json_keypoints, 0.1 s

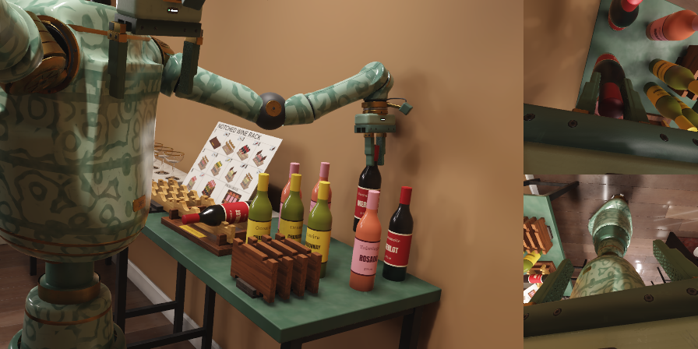R 278 -269 451, -9 12 -99, -48 -88 -6, 110. L 612 419 278, 12 -11 -99, -64 -77 1, 29. Base. Camera 569 -979 495, -17 96 -20, 98 19 9
{"right": {"points": [289.2, -283.5, 569.5, 308.9, -211.6, 455.2, 246.9, -325.6, 446.8]}, "left": {"points": [597.2, 433.1, 395.9, 596.4, 400.6, 277.8, 627.9, 438.2, 277.4]}, "base": [0.0, 0.0, 0.000]}

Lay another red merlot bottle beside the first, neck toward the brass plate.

{"right": {"points": [288.7, -283.8, 569.5, 308.4, -211.9, 455.2, 246.4, -325.8, 446.7]}, "left": {"points": [597.2, 432.4, 413.9, 606.3, 411.4, 295.7, 619.1, 426.8, 295.6]}, "base": [0.1, 0.0, 0.000]}
